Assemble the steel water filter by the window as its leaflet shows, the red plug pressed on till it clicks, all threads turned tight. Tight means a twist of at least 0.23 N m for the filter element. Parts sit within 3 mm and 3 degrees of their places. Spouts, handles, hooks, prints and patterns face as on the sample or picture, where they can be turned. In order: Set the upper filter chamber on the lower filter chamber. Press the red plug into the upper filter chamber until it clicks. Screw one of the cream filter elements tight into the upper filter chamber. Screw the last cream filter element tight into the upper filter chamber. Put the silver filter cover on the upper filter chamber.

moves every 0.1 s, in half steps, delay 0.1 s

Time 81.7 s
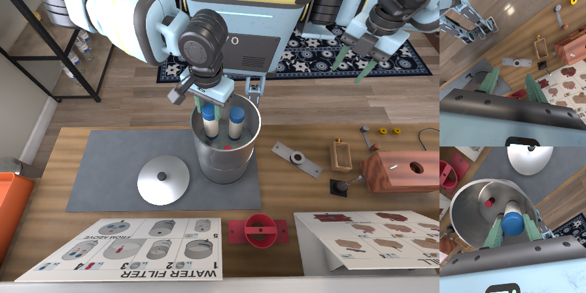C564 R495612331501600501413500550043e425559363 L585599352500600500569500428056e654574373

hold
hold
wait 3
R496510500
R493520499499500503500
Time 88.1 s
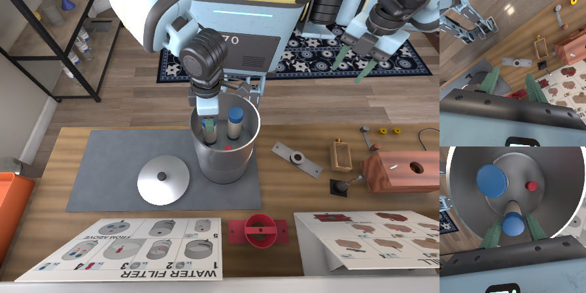C564 R495620331501600501508501400053e437535372 L585599352500600500569500428056e654574373

R496500500501420502500
R500498500500398500500
R501502502500390500500
R500502500500390500500
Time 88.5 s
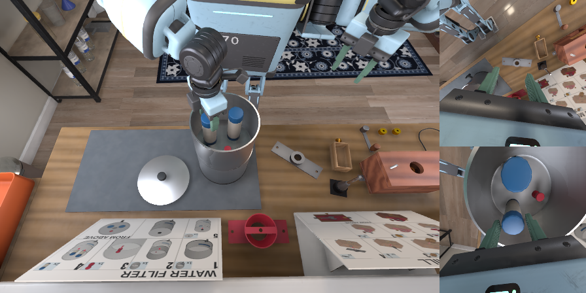C564 R494620331500600501558501419053e432542369 L585598352500600500569500428056e654574373

R500500500500390500500
R500500500500388500500
R500500500500388500500e490526489
R500502500500390500500
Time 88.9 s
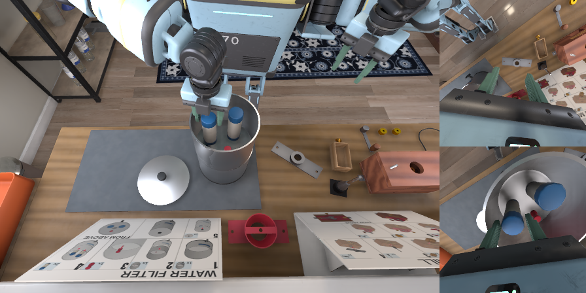C564 R494620331500600501599500489053e428549366 L585599352500600500569500428056e654574373

R500500500500390500500
R501502502500388500500
R500500500500388500500e495518494
R500500500500390500500
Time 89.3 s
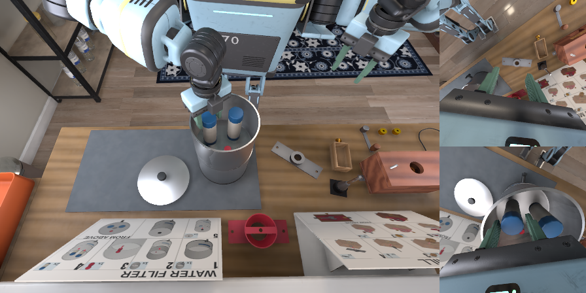C564 R494620331500600501575499566053e425555364 L585599352500600500569500428056e654574373

R501500502500390500500
R501502502500390500500
R500500500500388500500
R500500500500388500500e499518494
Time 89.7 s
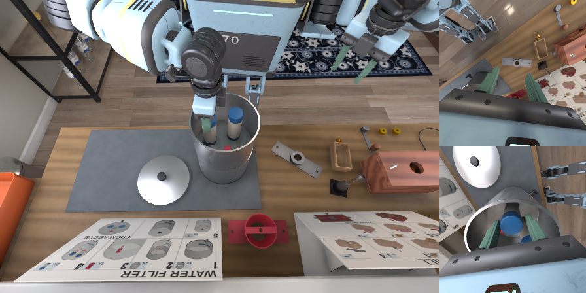C564 R494620331500600501503499600053e424560363 L585599352500600500569500428056e654574373

R500502500500390500500
R500500500500390500500
R500500500500388500500
R500500500501388502500e502514495
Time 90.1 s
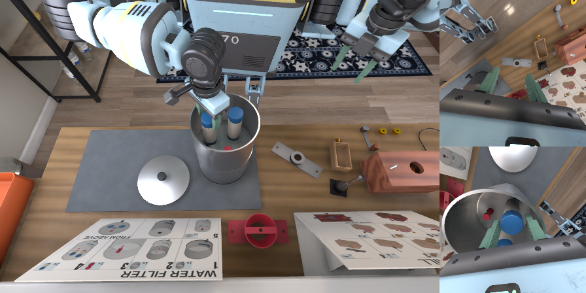C564 R494620331501600501428500569053e423565362 L585599352500600500569500428056e654574373

R500502500501390502500
R502500499500404500500e501506497
R500500500500430500500
R500500500500460500500e501494502
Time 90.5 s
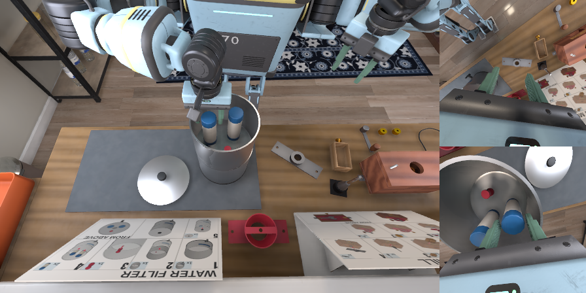C564 R494620331500600501400500497053e423568361 L585599352500600500569500428056e654574373

R500500500500484500500
R500498500500496500500
R500502500
hold
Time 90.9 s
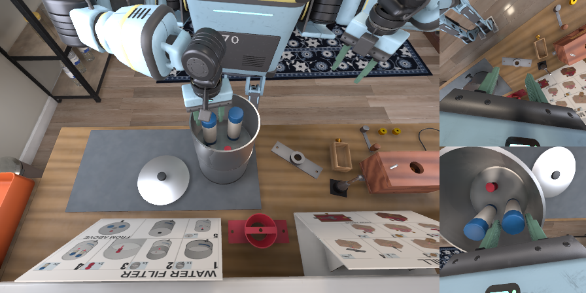C564 R494620331500600501402500478053e424567361 L585599352500600500569500428056e654573373

R500500500500500500460
R500500500500500500460
R500500500500500500460
R500500500500500500490
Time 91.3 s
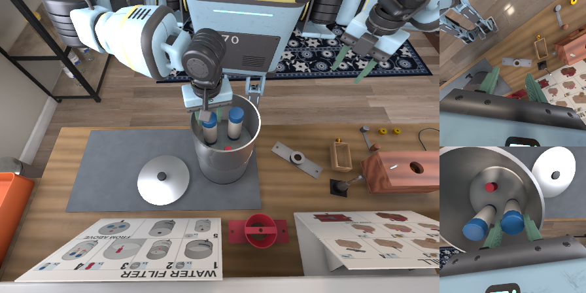C564 R494620331500600501402500478042e424567361 L585599352500600500569500428056e654573373

R500500500500508500490
R500500500500522500490
R500500500500546500500
R500500500500580500500
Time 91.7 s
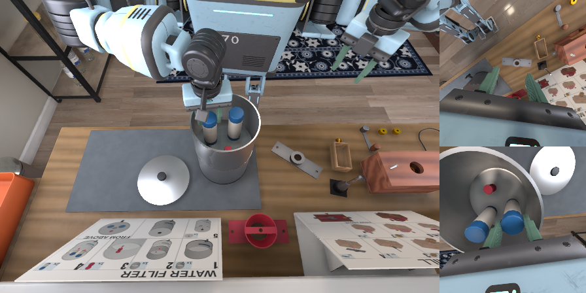C564 R494620331500600501400500490042e424567361 L585599352500600500569500428056e654573373

R500500500500602500500e500484504
R500500500500610500500
R500500500500612500500e502474508
R498500501500610500500
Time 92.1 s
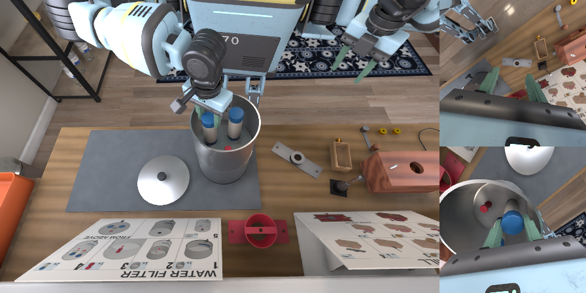C564 R494620331500600501421499561042e424564361 L585599352500600500569500428056e654574373

R498500501498610501500
R498498501498612501500
R500498500498612501500e505476506
R500498500498610501500
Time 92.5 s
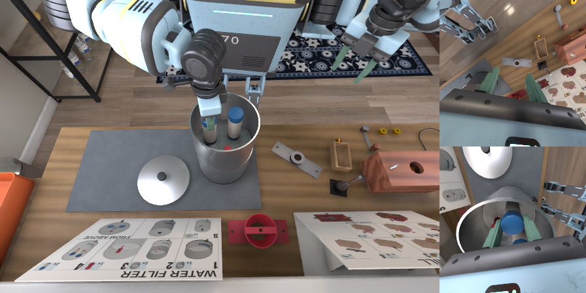C564 R494620331500600501492499600042e425560363 L585599352500600500569500428056e654574373

R500498500498610501500e511472508
R500498500498612501500
R498498501498612501500e512470510
R498498501500610500500
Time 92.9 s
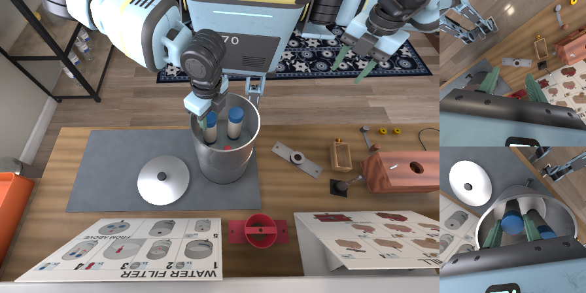C564 R494620331501600501568499573042e426554365 L585599352500600500569500428056e654574373

R500498500501610502500
R500498500501612502500e517466512
R499498498500612500500
R500496500500610500500
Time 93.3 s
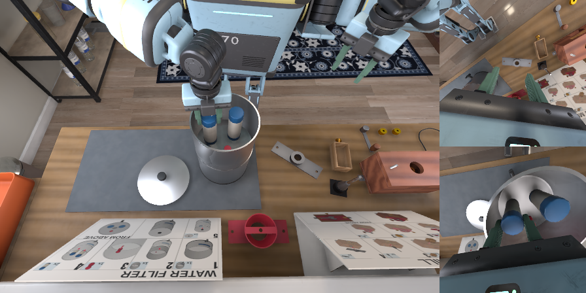C564 R494621331501600501600499499042e428548367 L585598352500600500569500428056e654574373

R500496500500610500500
R500496500500612500500e521464516
R500496500500612500500
R500496500500610500500
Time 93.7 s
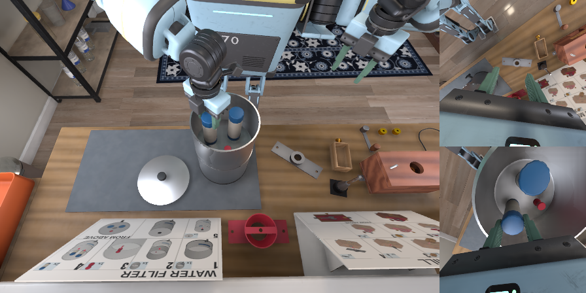C564 R494621331500600501567501425042e432541370 L585599352500600500569500428056e654574373

R499496498500596500500
R499496498500568500500e507490505
R500496500500538500500e495504498
R500496500500516500500
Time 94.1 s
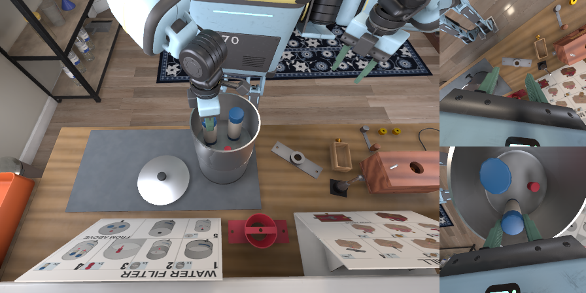C564 R494621331500600501511501401042e436537372 L585599352500600500569500428056e654574373

hold
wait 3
R500494500
R501492502
hold
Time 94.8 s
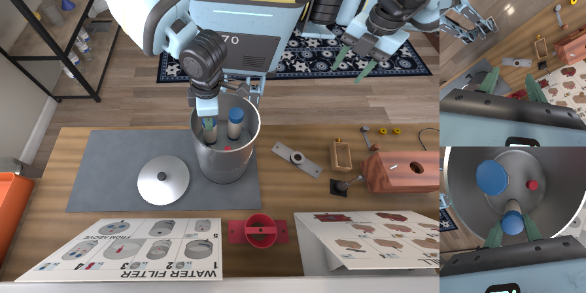C564 R494621331500600501508501400042e435537371 L585599352500600500569500428056e654574373

hold
R500494500
hold
R500494500499500498510
hold
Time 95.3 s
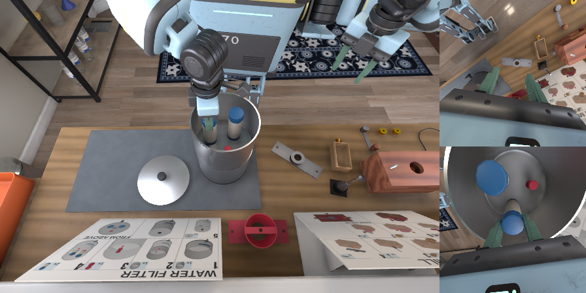C564 R494620331499600501508501400045e436537371 L585599352500600500569500428056e654574373

hold
hold
R500502500502490499500
R500502500500466500500
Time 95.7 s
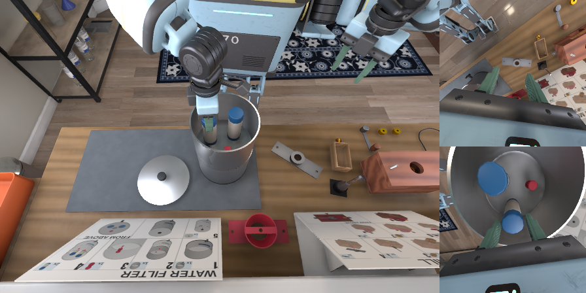C564 R494620331500600501508501400052e435537372 L585599352500600500569500428056e654574373

R500500500500438500500
R501500502500412500500
R500502500500396500500
R500502500501390502500
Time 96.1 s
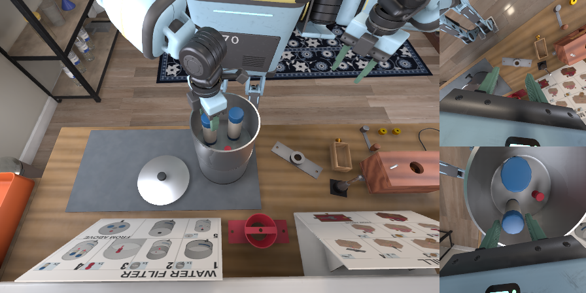C564 R494620331500600501557501418052e432541370 L585599352500600500569500428056e654574373

R500500500501390502500
R501500502500390500500e487528488
R500500500500390500500
R500500500500388500500
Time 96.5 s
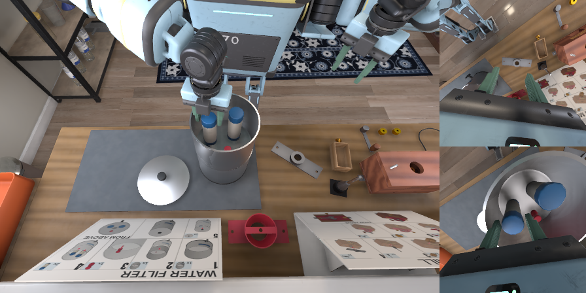C564 R494620331500600501597500477052e429548367 L585599352500600500569500428056e654574373

R500500500500388500500e489524492
R500500500500390500500
R501500502500390500500
R501500502500388500500
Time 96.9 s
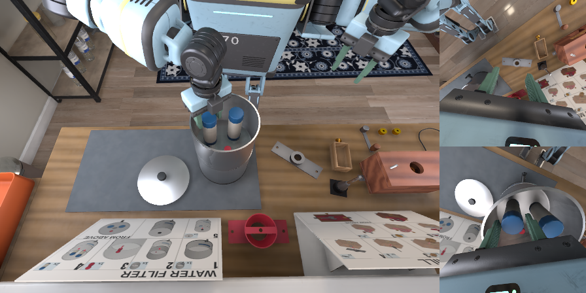C564 R494620331500600501577500564052e426554365 L585599352500600500569500428056e654574373

R500502500500388500500e494520492
R500502500502390499500
R500500500500390500500
R500500500500390500500
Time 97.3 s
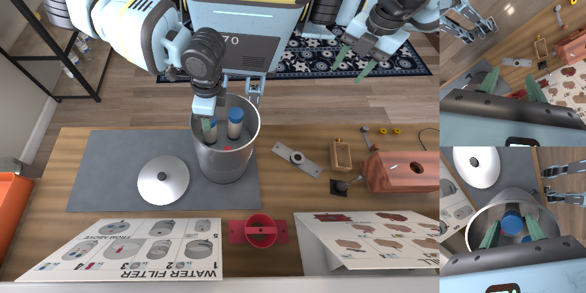C564 R494620331500600501504499600052e425559363 L585599352500600500569500428056e654574373

R500500500500388500500e499518494
R500500500500388500500
R500500500500390500500
R500500500500390500500
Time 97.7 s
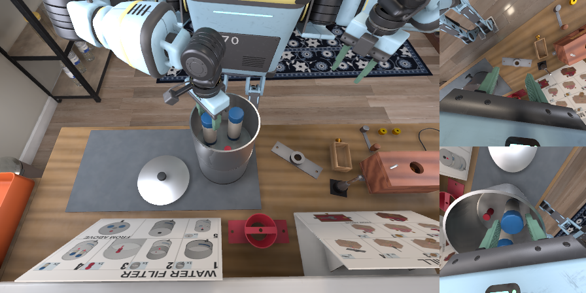C564 R494620331500600501429500570052e424564362 L585599352500600500569500428056e654574373

R500500500501388502500e500514496
R500500500500388500500
R503500501500398500500
R501502502500420500500
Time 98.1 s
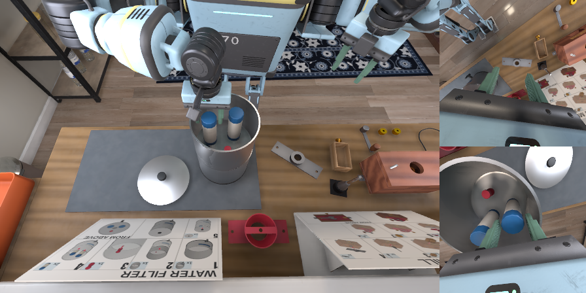C564 R494620331500600501400500495052e423568361 L585599352500600500569500428056e654574373

R500500500500446500500
R500500500500476500500
R500500500
hold
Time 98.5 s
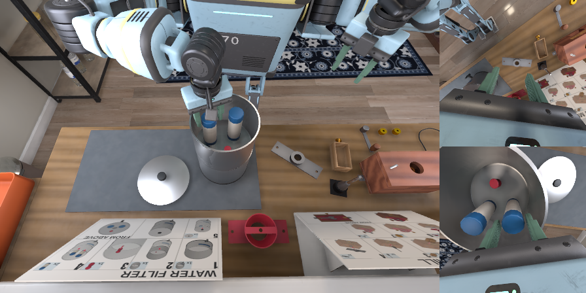C564 R494620331500600501407501463052e423570360 L585599352500600500569500428056e654574373

R500500500500500500500
hold
R500500500500500500460
R500500500500500500460
R500500500500500500460
R500500500500500500490
